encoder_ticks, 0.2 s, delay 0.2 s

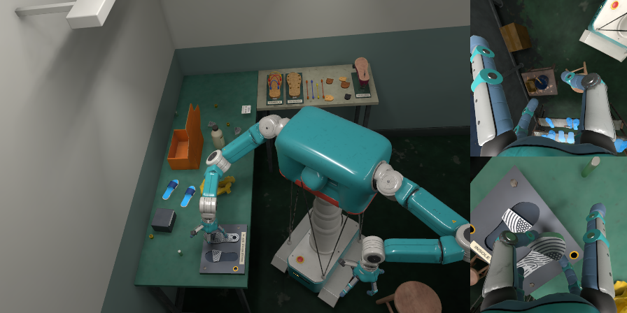R joints 42 42 -29 96 -132 98 -3, 526 -297 83, 23 -2 -97, -74 -66 -16, 46, tips 0 -29 123, 81 0 120, 0 30 122, -75 0 122. L joints 64 92 -62 136 -96 78 -50, 361 349 187, 19 4 -98, -35 -93 -11, 56, tips 0 35 123, 96 0 109, 0 -35 123, -93 0 111. Torso joints 392. Base. Camera 916 466 1598, -41 -49 -77, -64 76 -14
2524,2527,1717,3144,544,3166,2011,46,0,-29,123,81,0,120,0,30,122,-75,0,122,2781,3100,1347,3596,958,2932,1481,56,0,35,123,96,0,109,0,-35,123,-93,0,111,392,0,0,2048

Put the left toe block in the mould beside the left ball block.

2705,2401,1642,2768,608,3156,1970,31,0,-7,113,84,0,117,0,-2,106,-75,0,122,2782,3100,1347,3597,958,2933,1483,56,0,35,123,96,0,109,0,-35,123,-97,0,108,392,0,0,2048
